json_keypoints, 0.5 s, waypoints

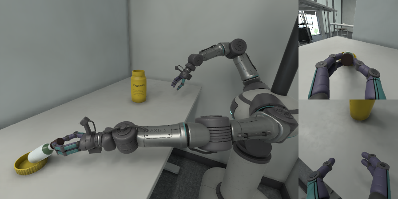R 404 -46 86, 43 37 -82, 65 -76 0, 48, tips 0 -30 96, 8 29 97, -8 29 97. L 541 531 79, 90 43 -12, 43 -90 0, 13, tips 0 11 95, 8 -15 96, -8 -12 96. Camera 206 709 336, 39 -83 -39, -90 -43 2
{"right": {"points": [351.8, -90.7, 184.7, 381.6, -20.0, 86.4, 425.8, -71.9, 86.1], "thumb": [0.0, -30.2, 95.8], "index": [7.6, 29.3, 96.6], "middle": [-7.6, 29.2, 96.9]}, "left": {"points": [433.5, 479.3, 93.7, 548.1, 515.7, 79.5, 533.9, 545.5, 79.4], "thumb": [0.0, 10.8, 94.9], "index": [7.6, -14.5, 96.4], "middle": [-7.6, -12.4, 96.2]}}

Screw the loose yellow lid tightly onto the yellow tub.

{"right": {"points": [351.8, -90.7, 184.4, 381.6, -20.0, 86.0, 425.8, -71.9, 85.7], "thumb": [0.0, -29.6, 95.4], "index": [7.6, 29.6, 96.6], "middle": [-7.6, 29.5, 96.9]}, "left": {"points": [321.5, 444.6, 151.5, 428.8, 455.6, 97.9, 424.8, 475.5, 97.9], "thumb": [0.0, -14.3, 78.9], "index": [7.6, 11.3, 82.5], "middle": [-7.6, 11.5, 82.2]}}
